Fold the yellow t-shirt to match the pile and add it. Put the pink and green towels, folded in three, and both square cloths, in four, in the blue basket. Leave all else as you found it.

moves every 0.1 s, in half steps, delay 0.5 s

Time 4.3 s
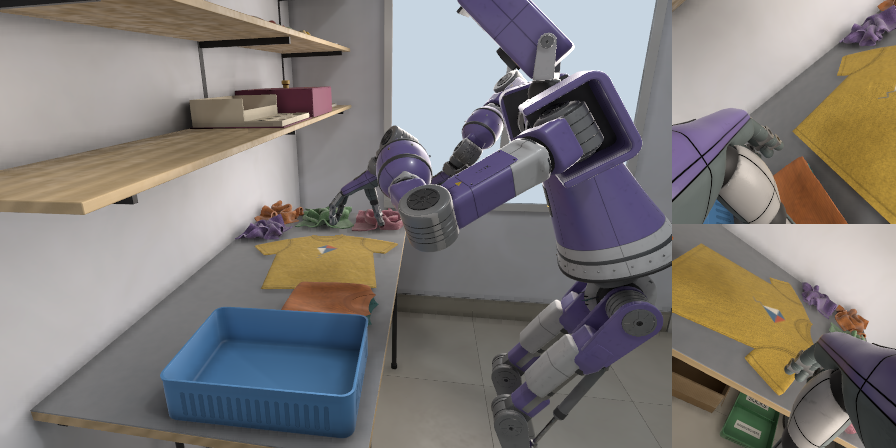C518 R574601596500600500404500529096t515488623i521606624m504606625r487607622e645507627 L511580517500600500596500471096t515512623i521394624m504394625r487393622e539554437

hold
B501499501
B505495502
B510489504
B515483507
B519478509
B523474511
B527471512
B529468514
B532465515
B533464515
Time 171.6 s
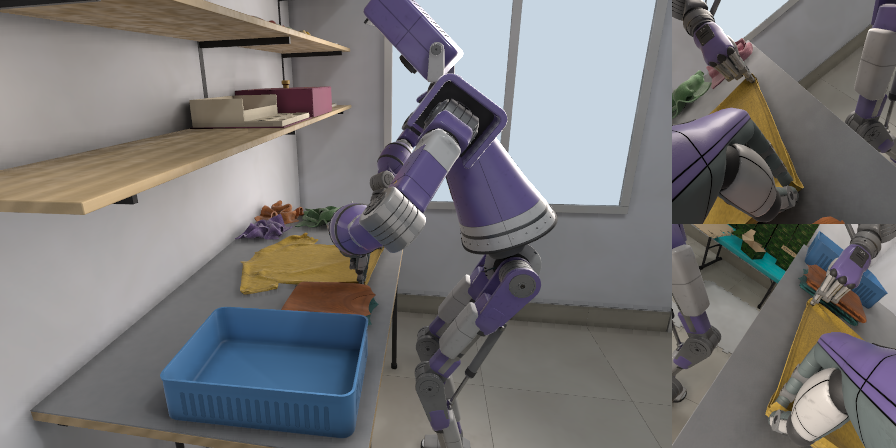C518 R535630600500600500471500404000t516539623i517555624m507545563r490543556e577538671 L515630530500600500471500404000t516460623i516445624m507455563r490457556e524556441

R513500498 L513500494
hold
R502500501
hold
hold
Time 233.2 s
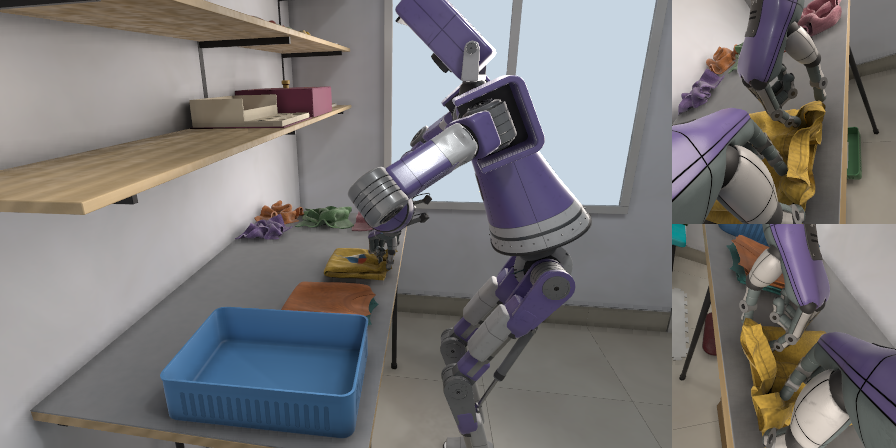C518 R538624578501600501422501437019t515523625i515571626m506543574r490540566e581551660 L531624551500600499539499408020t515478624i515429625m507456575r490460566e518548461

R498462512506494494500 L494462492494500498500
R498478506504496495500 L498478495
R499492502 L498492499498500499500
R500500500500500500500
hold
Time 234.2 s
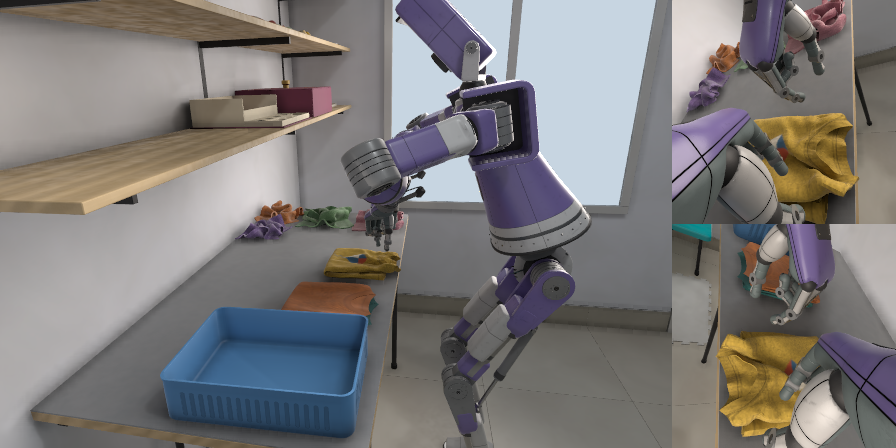C518 R538609582510599509428514432019t515523625i515571626m506543574r490540566e578541663 L529609547504600492539491408020t515478624i515429625m507456575r490460566e515536460

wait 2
L504504501502514501500
L508508503504530499500
L509510503504536499500
L511510504504536499500e490476509
L513512505504534499500
L515512505504534501500
L515512505502534501500t500495499i500505499m500500499r500500499
L515514505503536499500t500500501i499500500m499500500
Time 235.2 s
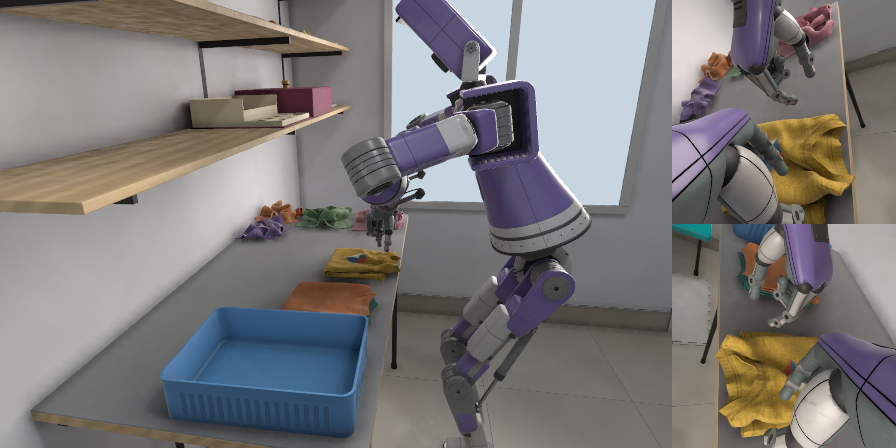C518 R538609582510599509428513432019t515523625i515571626m506543574r490540566e578541663 L530611547503600493526493404020t515478624i515429625m507456575r490460566e514534459

L513516505504536499500t500495499i500505499m500500499
L511516504504534499500t500501500i500499500m500500501
L509518505504534499500t500501500r500500501
L507518505504532499500i500498501
L505524504503522499500
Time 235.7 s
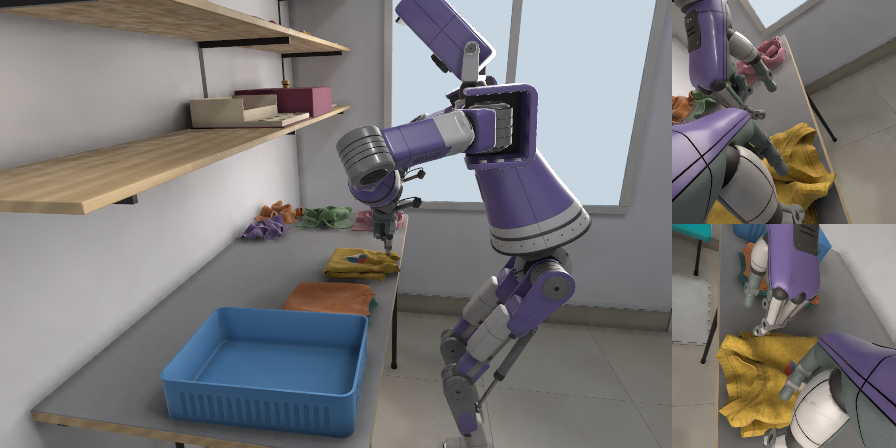C518 R538609582510599509428513432019t515523625i515571626m506543574r490540566e578541663 L534614549500600496494496400017t515476624i515431625m507456574r490460566e511528465

L503530503
L504536501
L502536501
L501532503
L501526503
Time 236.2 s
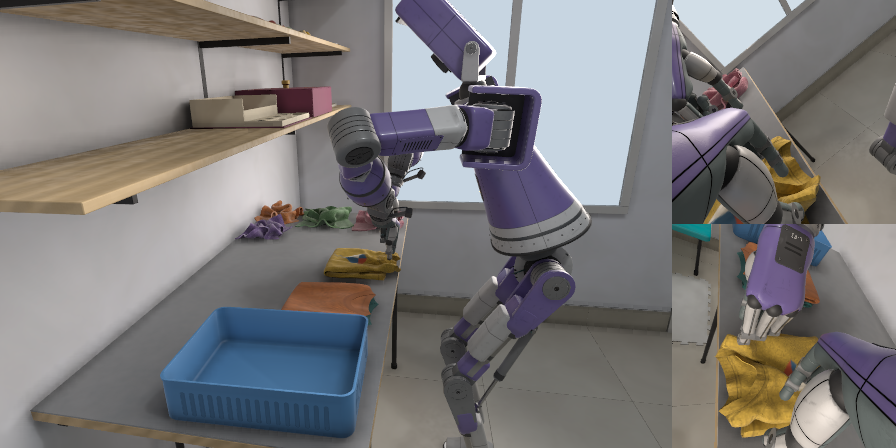C518 R538609582510599509428514432019t515523625i515571626m506543574r490540566e578541663 L536618550500600500464500407018t515476624i515430625m506456575r490460566e506521477

L502516501
hold
hold
Lt500497500i500503500
Lt500496499i500505499m500500499r500500499
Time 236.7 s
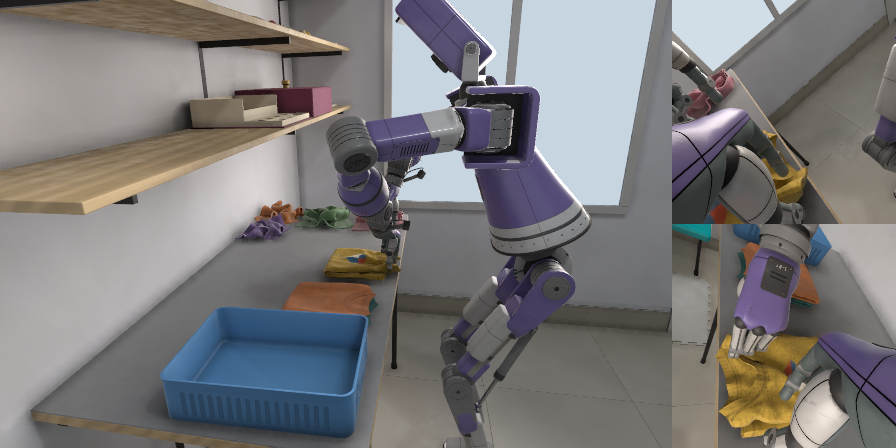C518 R538609582510599509428514432019t515523625i515571626m506543574r490540566e578541663 L537627551501600500462500407018t515476624i515430626m506456575r490460566e506529479

Lt500498500i500503500
Lt500497499i500504499
Lt501493499i501508498m500500497r500500498
Lt500497500i500503500m500500501r500500501
Lt500500501i500501500m500500501r500500501
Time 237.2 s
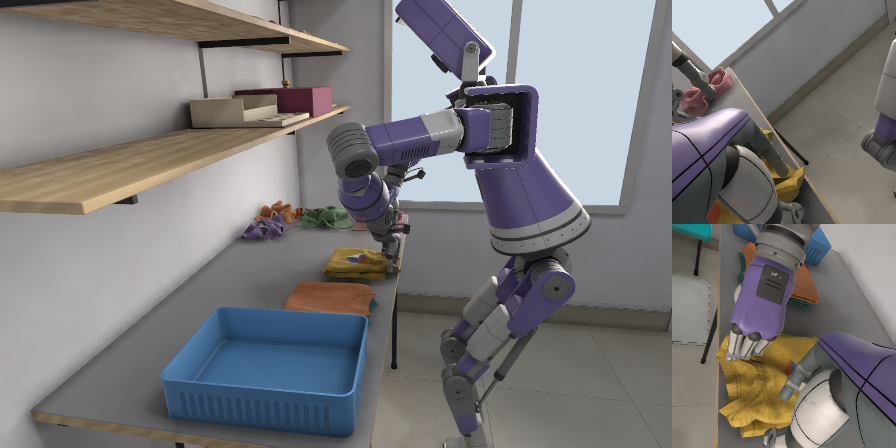C518 R538609582510599509428513432019t515523625i515571626m506543574r490540566e578541663 L537629551500600500463500407015t515474624i515432625m506456575r490460566e507530478

Lt500496499i500505499m500500499r500499499
Lt501489497i502512497m500500497r500500497
Lt501488497i502512497m500500497r500500497
Lm500500497r500500497
Lt500493498i500506498m500500497r500500497
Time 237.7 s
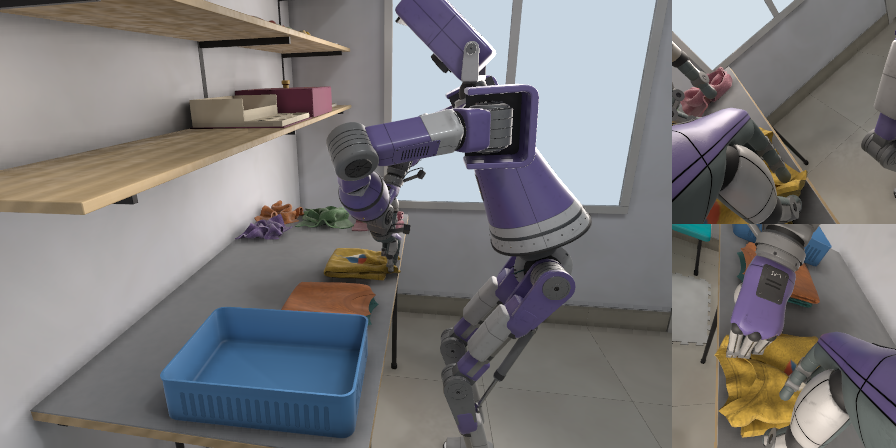C518 R538609582510599509428513432019t515523625i515571626m506543574r490540566e578541663 L537629551500600500463500407008t515470624i516437625m507457574r490460566e507530478

Lm500500497r500500497
Lt500493498i501507498m500500497r500500497
Lm500500497r500499497
Lt500492498i501508497m500500497r500499497
Li501509497m500500497
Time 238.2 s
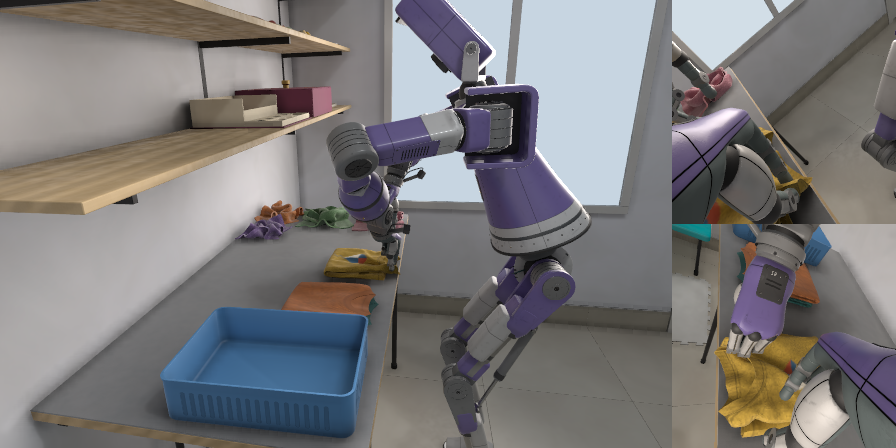C518 R538609582510599509428513432019t515523625i515571626m506543574r490540566e578541663 L537629551500600500463500407000t516462622i517446623m507456569r490460561e507530478

Lt501491497r500499498
Lm500499498
L497498497r500498499
L493494495t501490497
L490490492
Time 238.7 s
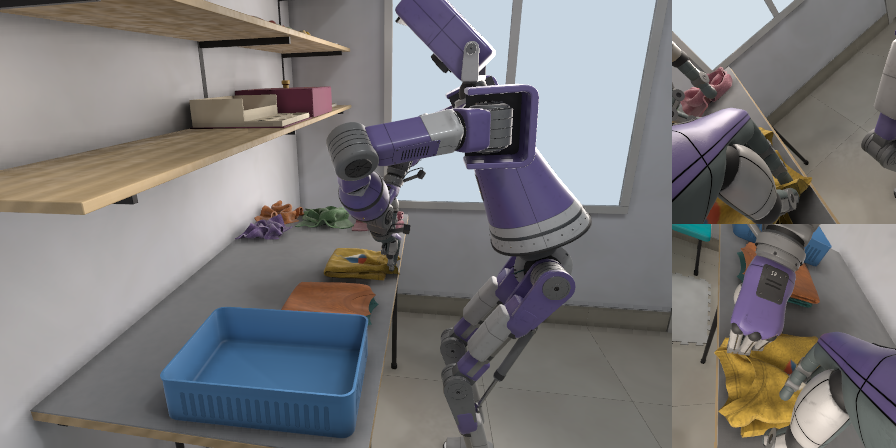C518 R538609582510599509428513432019t515523625i515571626m506543574r490540566e578541663 L537629551500600500463500407000t516462623i516446624m507456564r490459557e507530478

L490490492i502510496
L491492490
L491496490
L489498490507500498500
L491502490512500496500
L491506488515500493500
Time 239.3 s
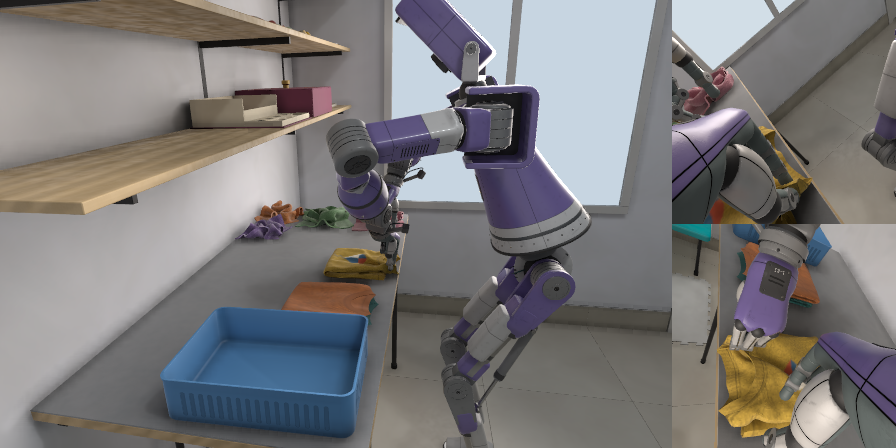C518 R538609582510599509428513432019t515523625i515571626m506543574r490540566e578541663 L536627550500600500462500407000t516462623i516446624m507455563r490457555e506527478

L491510488517500493500
L489510490517498493500e511522468
L491510488517500493500e516530461
L495510490515500493500e514528467
L497510490515500495500t500491497i501509497
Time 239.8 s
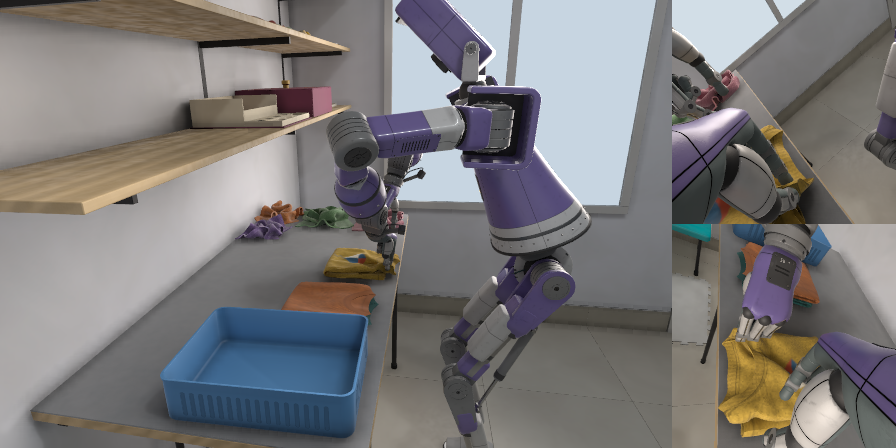C518 R538609582510599509428513432019t515523625i515571626m506543574r490540566e578541663 L533627547502600506463506407000t516462623i517446624m507455563r490457555e507525476

L498506495510500497500t500493498i501507498
Lt500494498
Lt500497499i500503499m500500502r500501502
Lt499503500i499496500m500500504r500503506
Lt499507501i498492501m499502508r500502506
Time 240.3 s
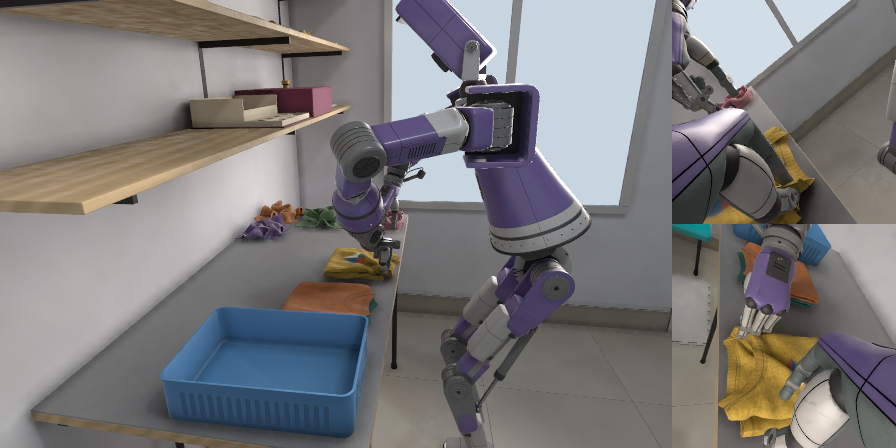C518 R538609582510599509428514432019t515523625i515571626m506543574r490540566e578541663 L532629545509597521464523409000t516462623i517446624m507455563r490457555e510531468

Lt500507501i499492501m499501509r500503507
Lt500505501r500501506
Lt500503500i500497500m500500502
Lt500505500i500495500m500500502
Lm500500501
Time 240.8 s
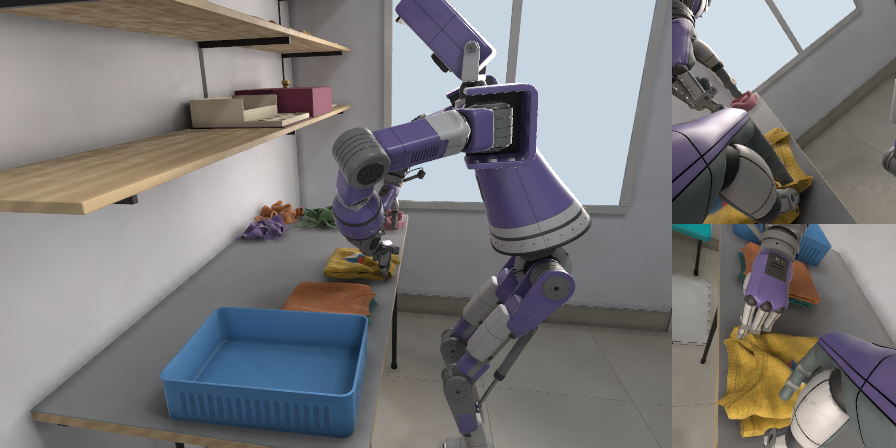C518 R538609582510599509428513432019t515523625i515571626m506543574r490540566e578541663 L532630545510597524464526410000t515463623i516444625m507456566r490459559e510532467

hold
L498496499t500502500i499498500
L498484499493494502500t500503500i499497500
L496470499486486503500
L496464499483482505500t500504500i500496500
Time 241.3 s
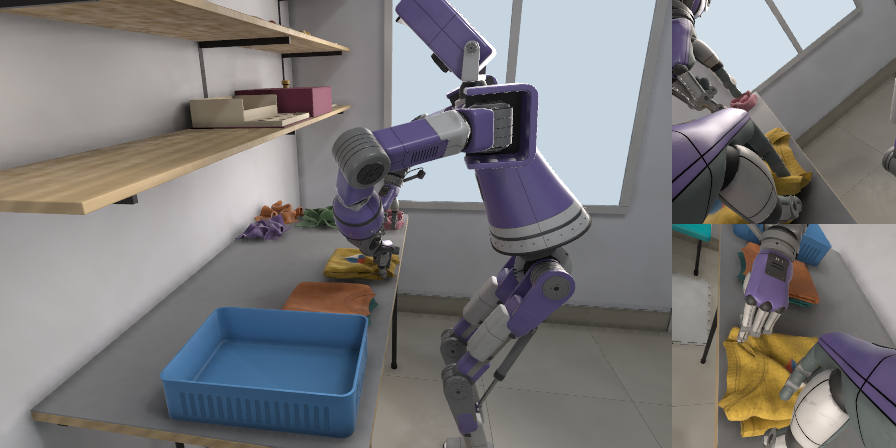C518 R538609582510599509428513432019t515523625i515571626m506543574r490540566e578541663 L532630545510597524464526410011t515472624i516435625m506457574r490460566e510532467

L496462499482482504500
L496464499482482502500t500504500i500496500
L494462498483482505500i500498500
L494464498483484505500t500505500i500496500
L496464499483484505500
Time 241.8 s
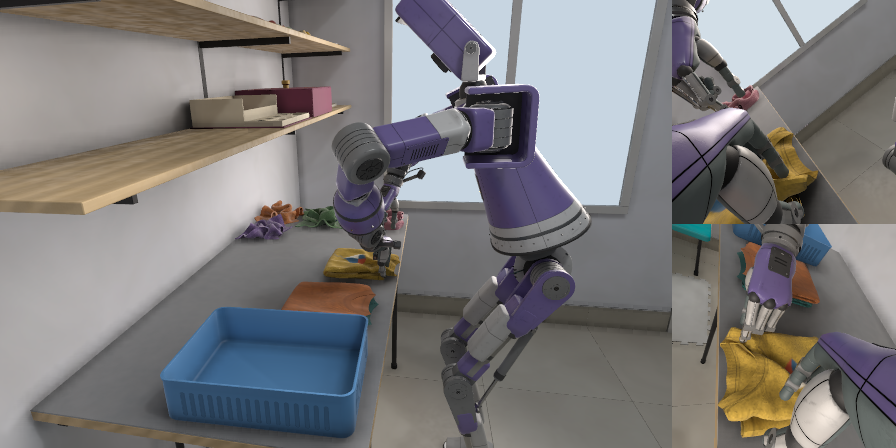C518 R538609582510599509428513432019t515523625i515571626m506543574r490540566e578541663 L531625544506598518470519407017t515476624i515430625m506457574r490460566e511527465

L498478499490490503500
hold
R498500499
hold
Rt500498500i500502500 L499500502500498500500t500502500i500498500
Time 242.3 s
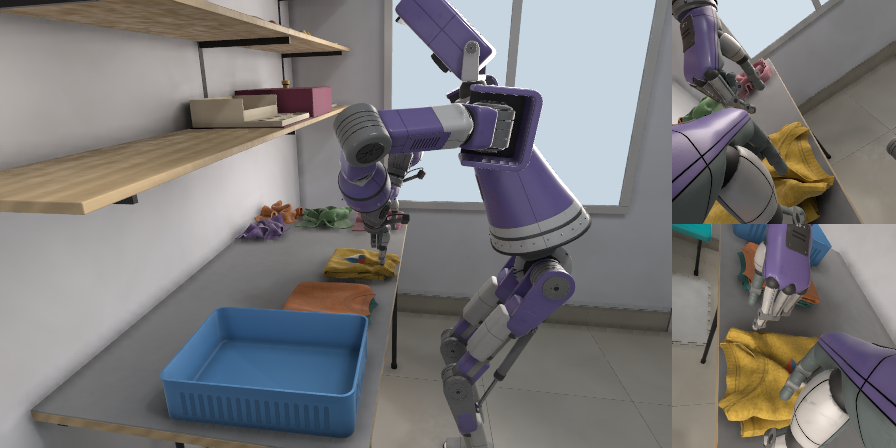C518 R538609582510599509428514432019t515523625i515571626m506543574r490540566e578541663 L529615543501600503485503401025t515481624i515425626m506457574r490460566e511518465

R496502499499506502500t500497500i500503500 L498502506500486500500
R492504499499514504500t500498500i500502500 L495502509500474500500i500498500
R490506499498516506500t500496500i500504500 L490504509500468500500t501503500i500497500
R488506498498516506500t500498500i500502500 L488504510502468501500
R486508497496516505500t500494500i499505500e495508496 L485504512502468501500t500504500i500496500
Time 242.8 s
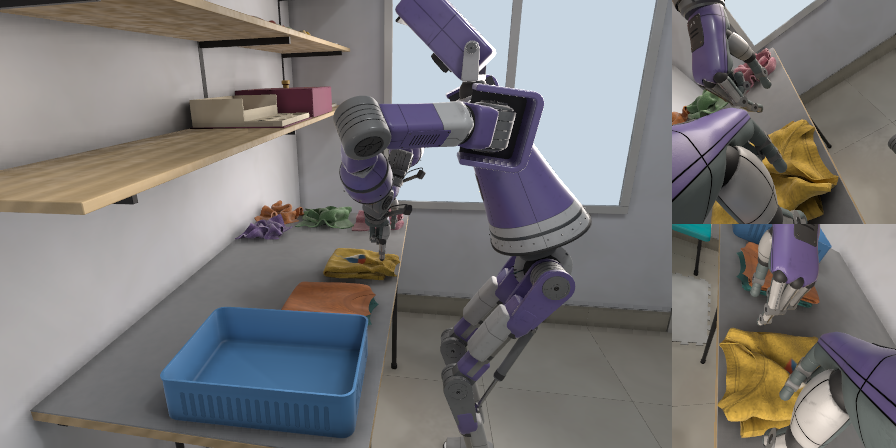C518 R537609582510599509428514432019t515523625i515571626m506543574r490540566e578541663 L529614543500600500488500401028t515483624i515424626m506457574r490460566e511517464

R484508496496518505500t500498500i499501500 L485502514502466501500t500502500i500498500
R484508496498516506500t500494500i500506500 L486502514502466501500t500504500i500496500
R482508496498516506500t500499500i500502500 L486504516502466501500t500502500i500498500
R484510496498516506500t500494500i500507500 L486504516502468501500t500504500i500496500
R484510496498516506500t500498500i500501500 L486504514501468503500t500502500i500498500e501530515
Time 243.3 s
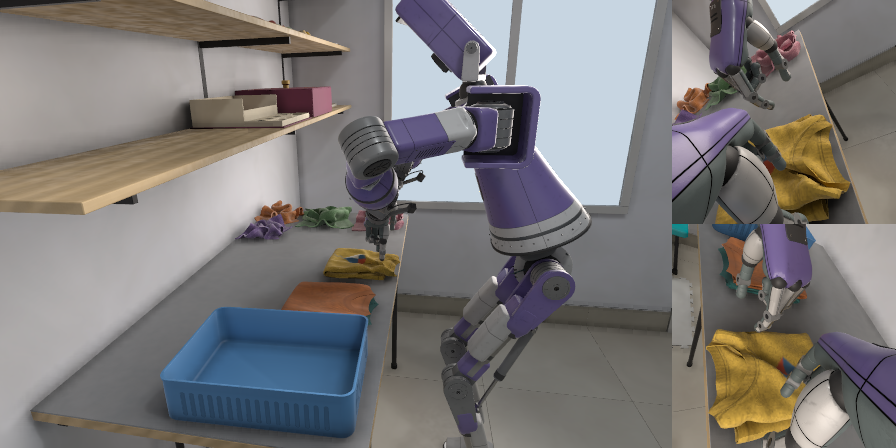C518 R535611582507600506420510441026t515518624i515575626m506543574r490540566e578544662 L527614545500600500513500401033t515487624i515420625m506457574r490460566e515530458

R486510497498516506500t500493500i500506500 L489506513501468503500t500504500i500496500
R486512497496518505500t500497500i500502500 L489506513502468501500t500502500i500498500
R489514496496518505500t500493500i500507500 L490508511500468500500t500505500i500496500
R491512497498516506500t500497500i500503500 L492506510500468500500t500502500i500498500
R492512497498516506500t500493500i500506500 L495506509502468501500t500505500i500496500
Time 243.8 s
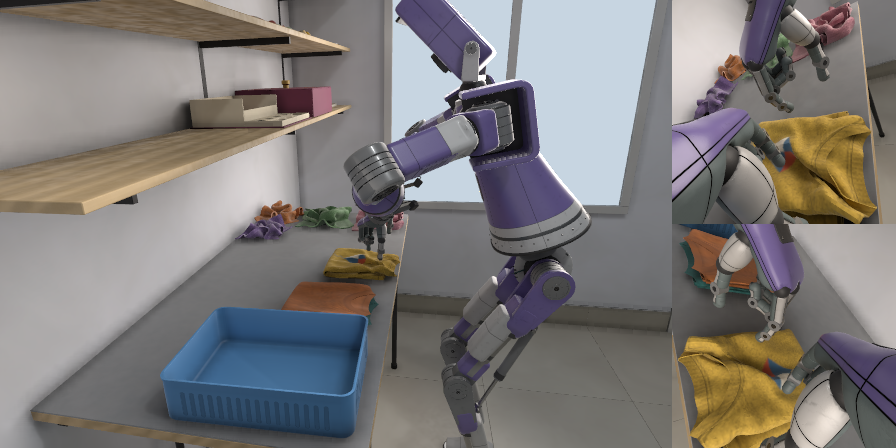C518 R530613581503600503411504454035t515512625i515582626m506543574r490540566e576548660 L523615549500600501542502409040t515491624i515415626m506457574r490460566e516540459

R496514499498516506500 L497508508502468501500i500497500
R499518497 L501512504499482502500
R499522497 L501518503499494502500e500512513
R499526497 L499526502e499508508
R501530498 L499530502500500500500
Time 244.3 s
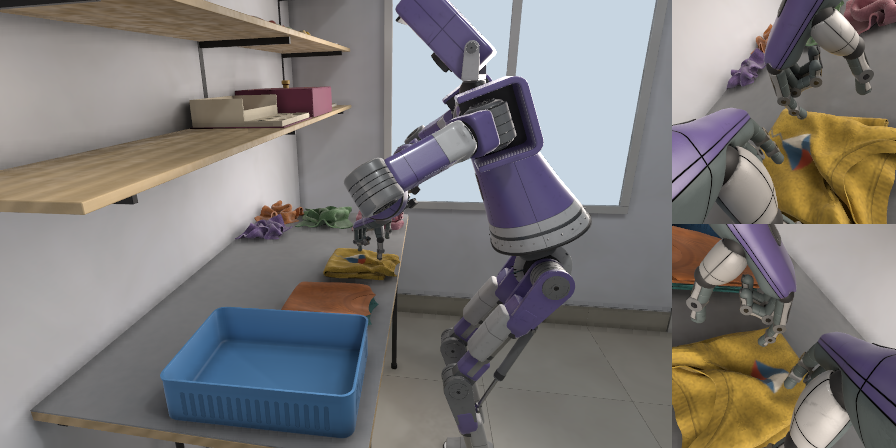C518 R527616580499600500405499469045t515506625i515588626m506543574r490540566e576554657 L520617553498600502567502426047t515496624i515411626m506457574r490460566e517549464

R501532498 L501532503
R499530497 L502532501
R500526500 L502528501
R500520500 L500522500
R500516500 L500518500
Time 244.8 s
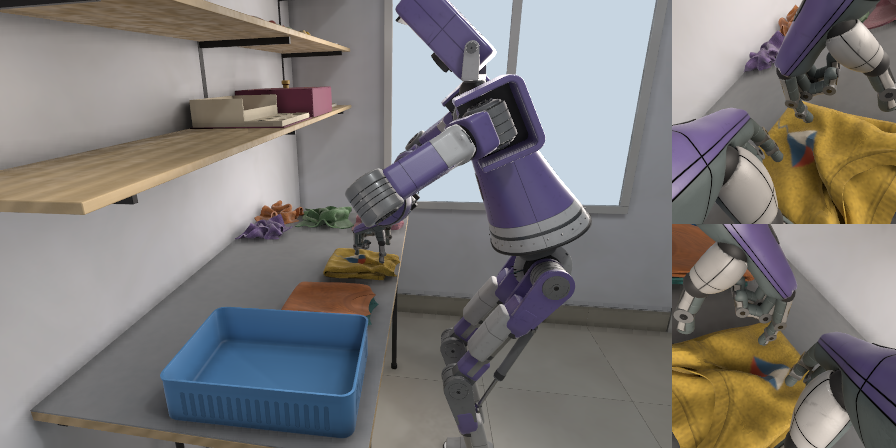C518 R526622579497600499404497474051t514501625i515592626m506543574r490540566e577558655 L520622554497600502575503435051t515499624i515408626m506457574r490460566e517554467

R500514500e497502497 L500512500
R500510500e496500499 L500510500
R500508500t501504500i501496500e498502499 L500508500
R501508498t501511501i501489501m500500497r500501498e501504498 L500508500
R500506500500500500500t501518500i501483500r500500497e499502497 L500506500
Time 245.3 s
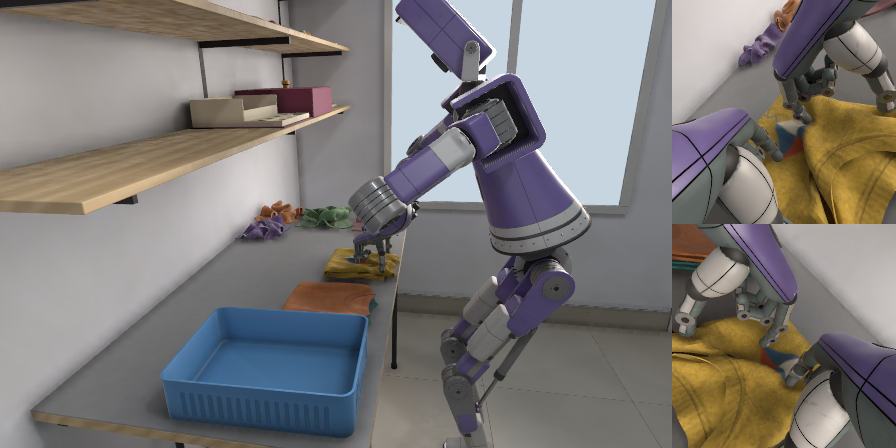C518 R526629579497600499404497474051t514501625i515592626m506543574r490540566e578561654 L520629554498600502576503435051t515499624i515408626m506457574r490460566e519557468

R500504500t501512500i501488500m500500497
Rt500504499i500494499m500500497r500500497 Lt500499501
Rt500503499i501493499m500500497r500500497
Rt499502499i500494499m500500497 Li500499500
Rt500501500m500500497r500501498
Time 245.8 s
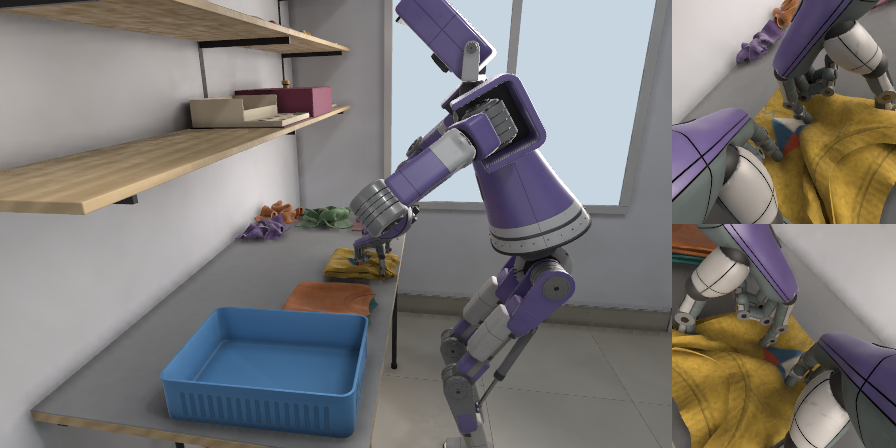C518 R526631579496600499404496474043t515507625i515587626m506544573r490540565e577561654 L520631554498600502576503435052t515499624i515408626m506457574r490460566e519558468

Rm500500499 L500504500t500496500i500504500r500500499
Rm500500501r500501501 Lt501491501i501510501m500500497r500500497
Ri500497500m500500502r500500502 Lt501486500i501515500
Rm500500503r500500503 Lt501488500i501511500m500500497r500500497
Rr500499502 Lt501492500i500504500m500500497r500500497
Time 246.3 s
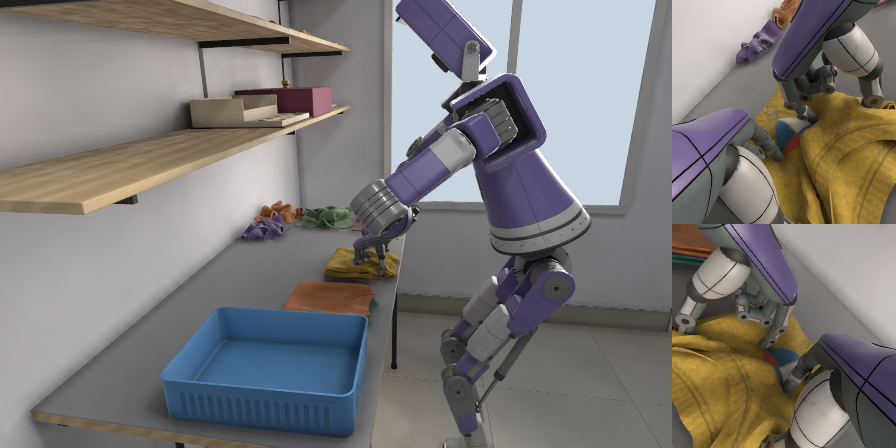C518 R526631578496600499404496474029t515518624i515580625m506544568r490540560e577561654 L520631554498600502576503434052t515499625i515408626m506457574r490460566e519558468

Rm500500502r500499502 Lt501493499i500503499m500500497r500500497
Rm500500502 Lt501495500i500502500m500500497r500500497
Ri500497500r500500501 Li500501500m500500497r500499498
Rr500500501 Lt500496500i499502500m500500499r500499500
Rt499499500m500500501 Lt500496500i499501500m500500501r500499501
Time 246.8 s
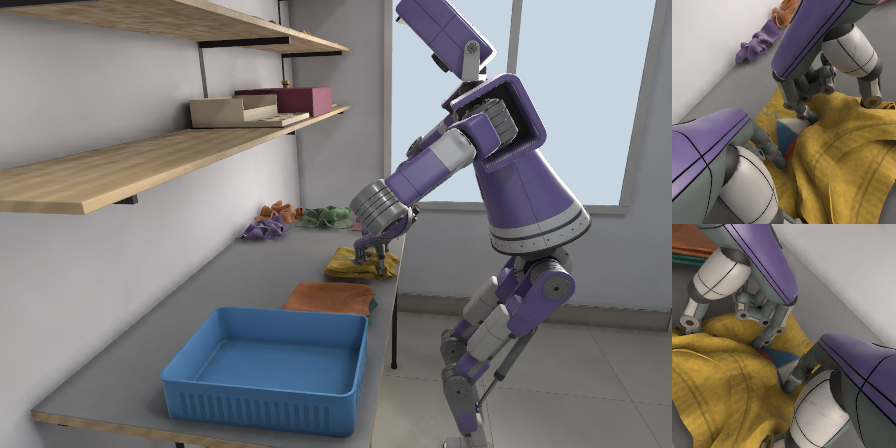C518 R526631578496600499404496474030t515517624i515580625m506544570r490541562e577561654 L520631554498600502575503434039t515492625i516419626m506457571r490460562e519558468

Rt500499500 Lt501494500i500504500m500500503r500500503
R502504501i501498500m500500501r500500501 Lt501485499i501512499m500500502r500500501
R501506503i500497500m500500502r500500502 L498506499t502476496i502521496m500500499r500500499
Rt500506499i501494500m500500501r500500501 Lt502471494i502525494m500500497r500500497
Rt501516497i502484498m500500498r500500498 Lt502478495i502519495
Rt502524494i503475495m500500497r500500497 Lt500492499i500508499m500500497r500499497
Rt501520495m500500497r500500497 Lt500500501i500503500m500500497
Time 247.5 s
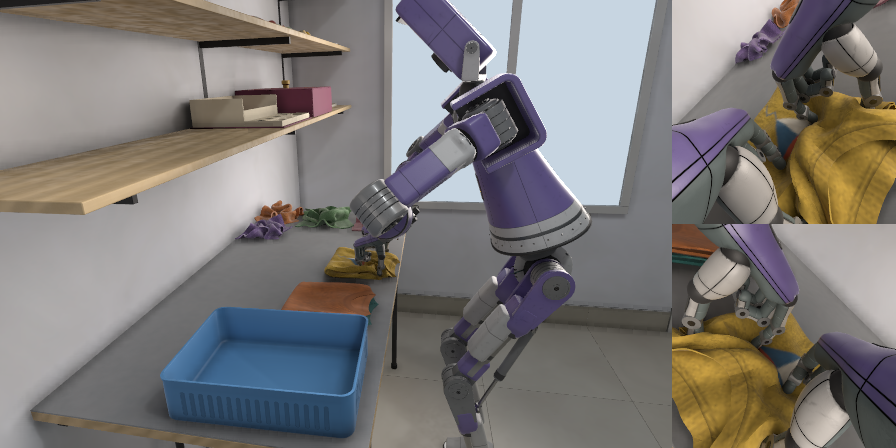C518 R526631578496600499404496474030t515516624i515580625m506543573r490540564e577561654 L520631554498600502575503434034t515488625i515422626m506457569r490459562e519558468

Rt500508499i500488498m500500497r500500497 Lt500503502i500501501r500499498
Rt499499501i499497500m500500498r500500499 Lt500503501i500499500m501500500r499500500
Rt499490504i499505502m500500501r500500501 Lt499507501i499494501m500501503r500501504
Rt499484503i499511502m500499503r500500504 Lt500511502i499489502m500499508r500503507
R501504503t499484503i498512502m500500505r500500504 Lt500511502i499489502m499499508r501502507
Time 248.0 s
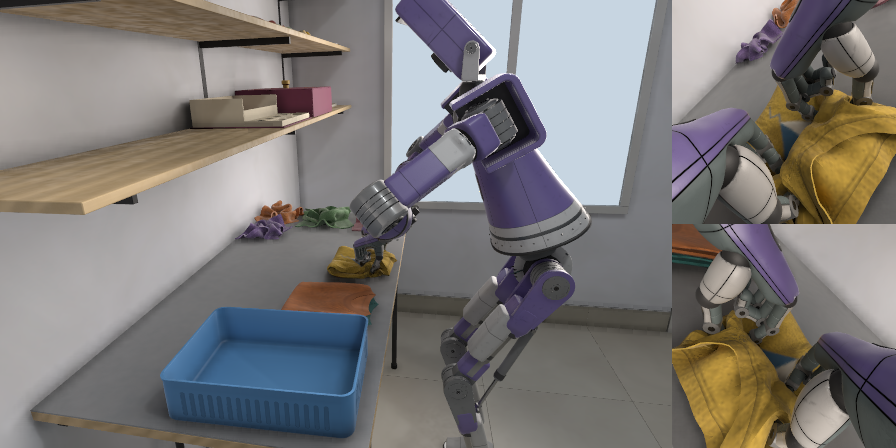C518 R526631578496600499404496474001t517537620i517562622m506543571r490540563e577561654 L520631554497600502575503434004t516467622i516439623m506457565r490458557e519559468

Ri498513502m500500502r500500503 Lt500509501i499489501m500500503r500500505
Ri498512502m500501502 Lt500506500i499491501m500500502r500499503
Ri498511502 Lt500504500i499492501m500500502
Ri499511501 Lt500502500m500500503
Ri499510501 Lt500499500i499494500
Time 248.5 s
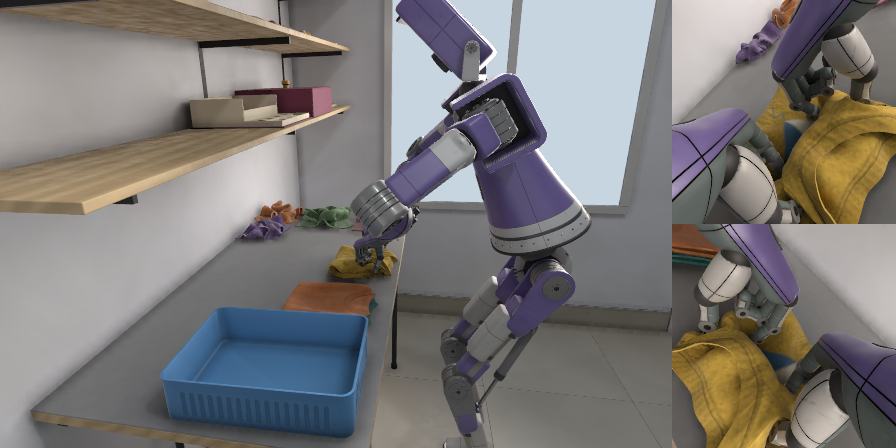C518 R526631578496600499404496474015t515525624i516566624m506543572r490540565e577561654 L520631554497600502575503434018t515477624i516431625m506456571r490461563e519559468

Rt500502500i499507501 Lt500498500i499496500
Rt500506499i500497500 Lt500497500i500501500
Rt501514498i501487498m500500497r500500498 Lt501488498i501512498m500500498r500500498
Rt502520495i503480495r500500497 Lt501479495i502521495m500500497r500500497
Rt501515497i502483496m500500497 Lt502475493i503526493m500500497
Rt500505499i501491498m500500497r500500497 Lt501483495i502518495m500500497r500500497
Rt500498501i500498500 Lt501493499i501509498m500500497r500500497
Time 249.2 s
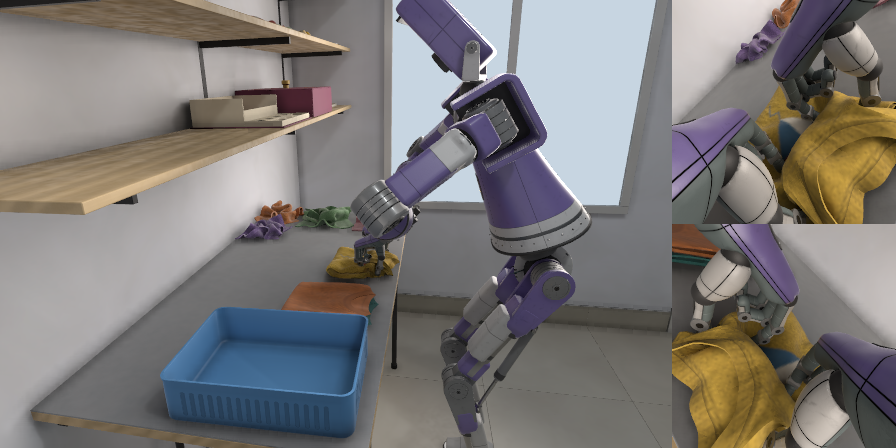C518 R527631578496600499404496474023t515521624i515574625m506544574r490540566e577561654 L520631554497600502575503434026t515482624i515425625m506457574r490460566e520559468

Rt499494502i499502501m500500499r500500499 Lt500497500i500506499m500500497
Rt499491502i499506502m500500502r500500503 Lt500500501i500504500m500500497r500500497
Rt499489502i498508502m500501503r500500504 Lt500500501i500503500m500500497
Ri499509502m500500502r500500504 Lt500501501i500502500m500500497r500499497
Ri499509502m500500502 Lt500501501i500501501m500499498r500499499
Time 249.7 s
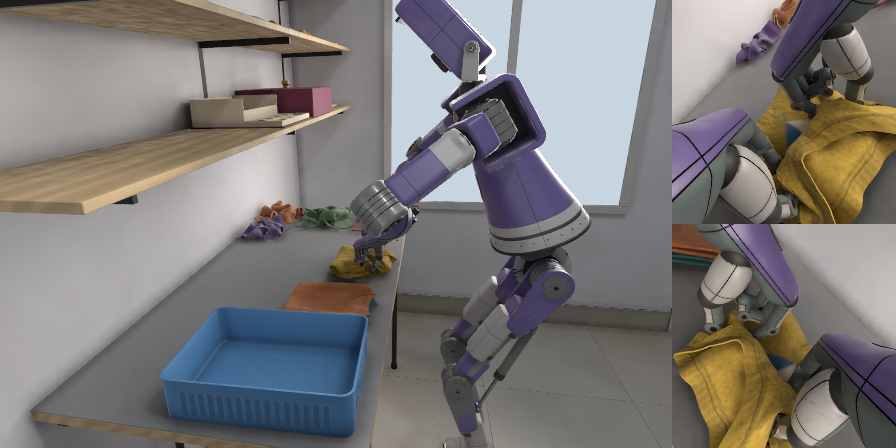C518 R526631578496600499404496474000t516538621i517560623m506544570r490540562e577561653 L520632554497600502575504434001t516464621i516440623m506457570r490460562e519559468

Ri499509502m500500502 Li500500501m500499501r500499501
Ri498509501 Lm500500503r500500502
Rt500501500i499504501m500500502 Lm500500502r500500503
Rt501508499i501495499m500499500r500500499 Lt500501500i499498500m500500502r500501503
Rt502517496i502485496m500500497r500500497 Lt500503500i499496500m500500502r500501505
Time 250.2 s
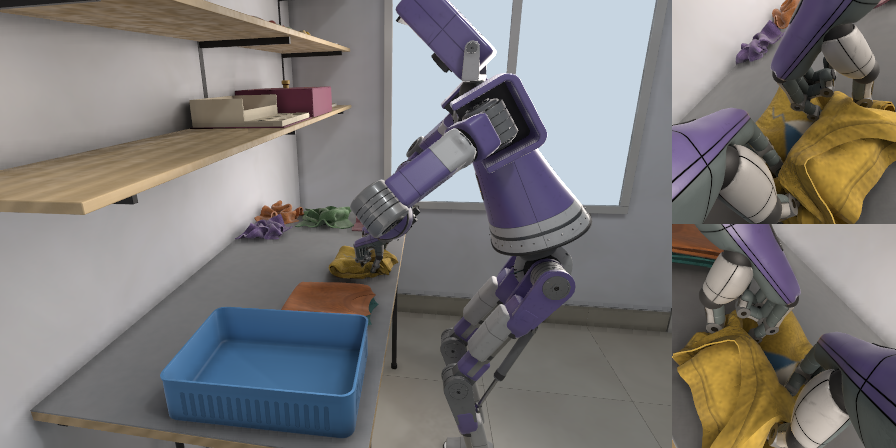C518 R526631578496600499404496474013t515526624i516564624m507544572r490540566e577561654 L520631554497600502575504434004t515467623i516439624m507457566r490459558e519559468

Rt502524493i503478493m500500497 Lt500504500i499494500r500501505
Rt501517494i502482494m500500497r500500497 Lt500504501i499494501m500500502
Rt500505499i501492498m500500497r500500497 Li499494501m500500502
Rt500502500i501494499m500500497r500500497 Lt500499500i499498501m499500505
Rt500501500i501495499m500500497r500500497 Lt501489498i501506499m499500503r500500499
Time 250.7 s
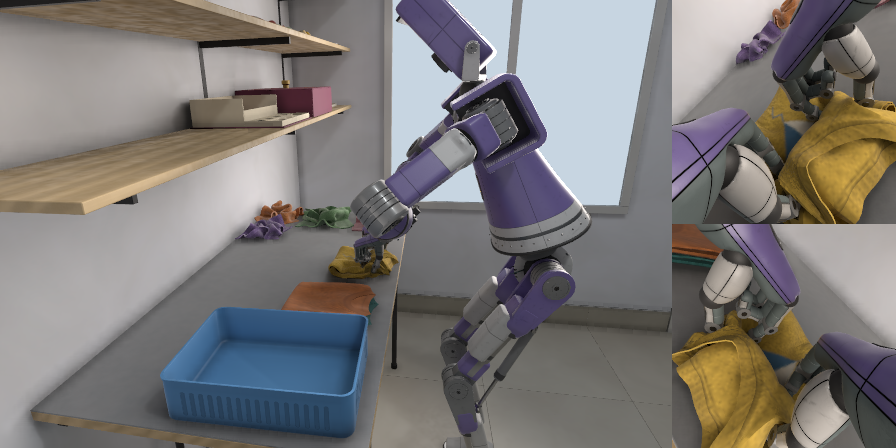C518 R526631578496600499404496474006t516532623i516563624m507543573r490540565e577561654 L520631554497600502575504434007t515470624i516439625m507456568r490459562e519559468

Rt500500501i500497500m500500497r500500497 Lt501481495i502514496m500500499r500500497
Rt500499501i500499500m500500497 Lt502479493i503517494m500500497
Rt500501500i500497499r500501499 Lt502482493i503518493m500500497r500500497
Rt500504499i501495499m500501498r500501499 Lt502482493i503520492m500500497r500500497
Rt500506498i501493498r500502499 L501504498m500500497
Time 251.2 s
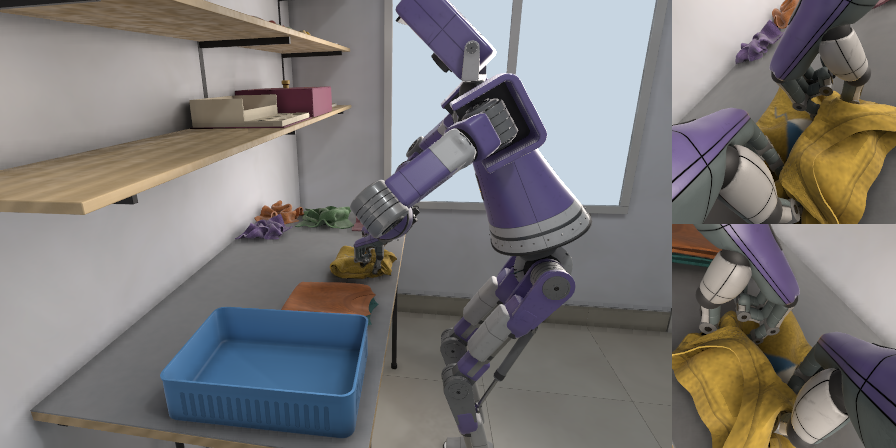C518 R526631578496600499404496474000t516540622i517557623m507544568r490540560e577561653 L520631554497600502575503434009t515471624i516437625m506457573r490460566e519559468

Rt501513496i502486495 Lt502482493i503521492m500500497r500500497
Rt501518492i503480491 Lm500500497r500499497
Rt502518492m500500499r499501499 Lt502481492i503522491m500500497
Ri503480491 Lm500500497r500499498
Lr500499498
R502506501 Lt503480492m500499498
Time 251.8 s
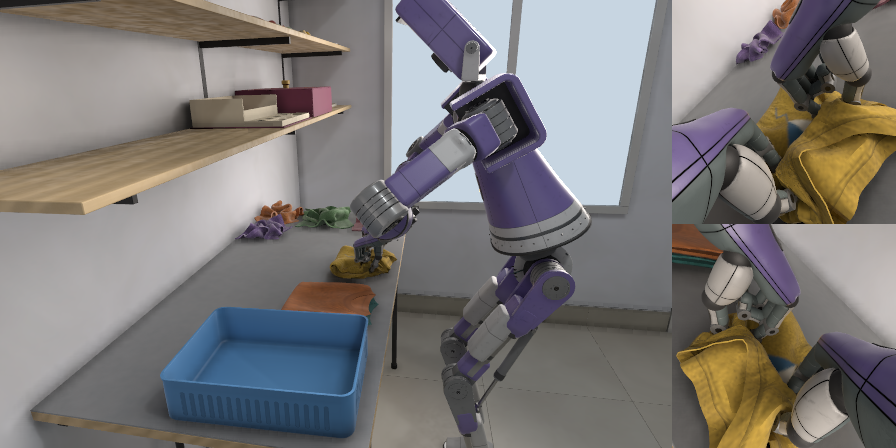C518 R526631578496600499404496474000t516540622i517556624m507545564r490542557e577561653 L520631554497600502575504434000t515462622i516440624m506456568r490460561e519559468

Rt504518493i504480491 Lr500499499
Lr500499499
Li504522491
Ri504479491
hold
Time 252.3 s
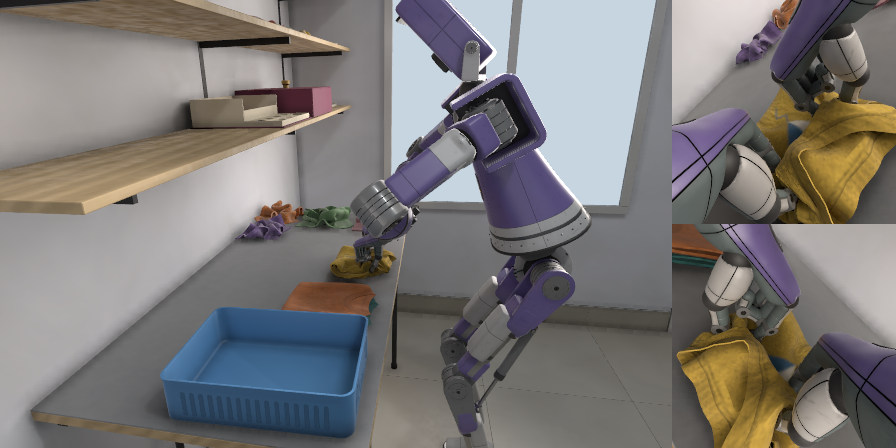C518 R526631578496600499404496474000t514541622i516556624m507545563r489543556e577561653 L520631554497600503575504434000t515462623i516440624m506456564r490458557e519559468

hold
R498494506t503519492i504478490 L497494497i504523491
R495482507 L494482498
R494476506501500496500 L491474501499500497500e487478502
R492474504 L493472502497500497500t503479491i504523490
R492472504 L493472502
R493472502t503520491 L493474502
R493472502501502498500 L493474502
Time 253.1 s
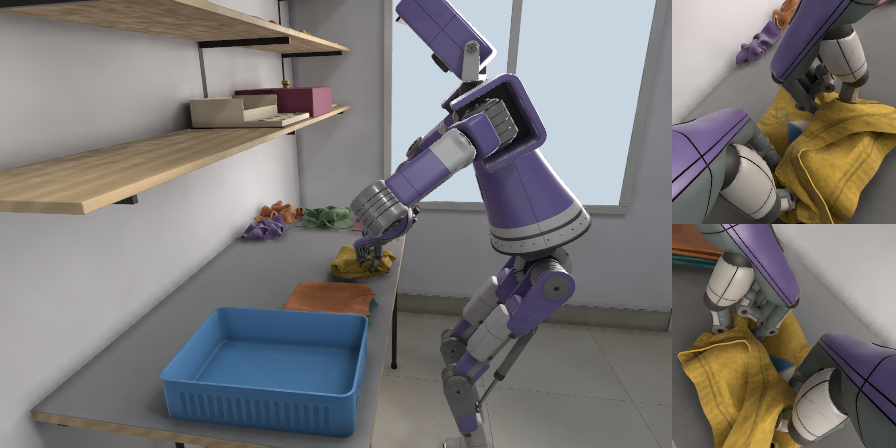C518 R526630578496600499404496474000t514541622i517556624m507545563r489543556e577561654 L520630554497600502575503434000t515462623i516440625m506455563r490457556e519558468

R493474502 L493472502499500497500
R493474502501500498500 L492472504
R493474502 L493474502498500499500
R493472502501500498500 L493472502498500499500
R493476502e487482502 L495476502e490478503
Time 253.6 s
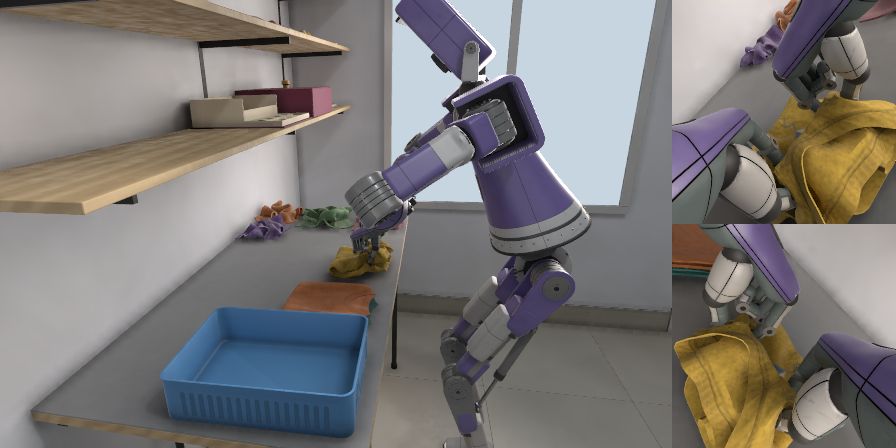C518 R524623579498600499404498474000t515541623i517556625m507545563r489543556e575557655 L518623554499600501575501434000t517461623i521441625m506455563r490457556e516553468

R496484501501500498500 L495484502
hold
hold
hold
hold
